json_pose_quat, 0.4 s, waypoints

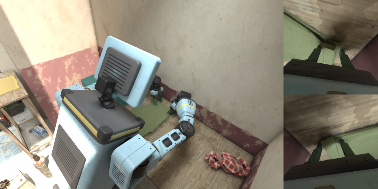R 648 -63 21, -6 35 -94, -100 -1 6, 59. L 650 72 19, -9 -33 -94, 100 -6 -7, 58. Base. Camera -125 -456 924, 54 51 -66, 70 -71 2
{"right": {"position": [0.648, -0.063, 0.021], "rotation": [0.102, -0.694, 0.698, 0.147], "gripper": 0.059}, "left": {"position": [0.650, 0.072, 0.019], "rotation": [0.092, 0.713, 0.680, -0.148], "gripper": 0.058}, "base": [0.000, 0.000, 0.000]}

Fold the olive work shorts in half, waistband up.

{"right": {"position": [0.647, -0.063, 0.015], "rotation": [0.106, -0.693, 0.700, 0.140]}, "left": {"position": [0.650, 0.072, 0.016]}, "base": [-0.001, 0.000, -0.001]}
